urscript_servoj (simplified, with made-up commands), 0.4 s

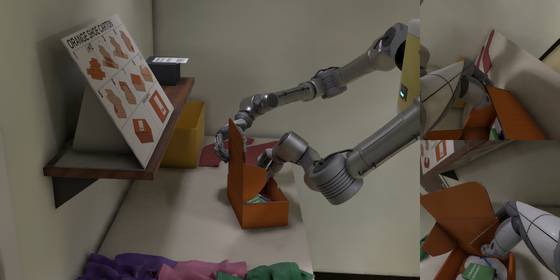R joints 22 55 -37 107 82 -32 36, 607 -195 173, -13 77 -62, 99 17 0, 31, tips 13 17 134, 25 66 135, 6 64 135, -11 67 131. L joints 49 6 -87 86 12 -38 13, 492 -257 61, 42 -13 -90, 4 99 -12, 3, tips 17 -41 134, 25 -62 135, 5 -60 136, -11 -59 131. Torso joints 850. Base. Camera 673 1338 803, 0 -94 -35, -100 -1 1
right: servoj([0.3920, 0.9601, -0.6413, 1.8671, 1.4269, -0.5616, 0.6268])
right: rq_move(178)
right: set_thumb([0.013, 0.017, 0.134])
right: set_index([0.025, 0.066, 0.135])
right: set_middle([0.006, 0.064, 0.135])
right: set_ring([-0.011, 0.067, 0.131])
left: servoj([0.8472, 0.1068, -1.5169, 1.5003, 0.2165, -0.6696, 0.2344])
left: rq_move(246)
left: set_thumb([0.017, -0.041, 0.134])
left: set_index([0.025, -0.062, 0.135])
left: set_middle([0.005, -0.060, 0.136])
left: set_ring([-0.011, -0.059, 0.131])
set_torso([0.850])
set_base([0.000, 0.000, 0.0000])

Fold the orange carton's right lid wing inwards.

right: servoj([0.3950, 0.9549, -0.6436, 1.8639, 1.4194, -0.5609, 0.6321])
right: rq_move(189)
right: set_thumb([0.013, 0.018, 0.134])
right: set_index([0.025, 0.059, 0.135])
right: set_middle([0.007, 0.062, 0.135])
right: set_ring([-0.011, 0.061, 0.131])
left: servoj([0.8369, 0.1008, -1.5213, 1.4783, 0.2121, -0.6574, 0.2334])
left: rq_move(255)
left: set_thumb([0.021, -0.072, 0.119])
left: set_index([0.023, -0.046, 0.128])
left: set_middle([0.005, -0.049, 0.131])
left: set_ring([-0.011, -0.056, 0.130])
set_base([0.000, 0.000, 0.0001])
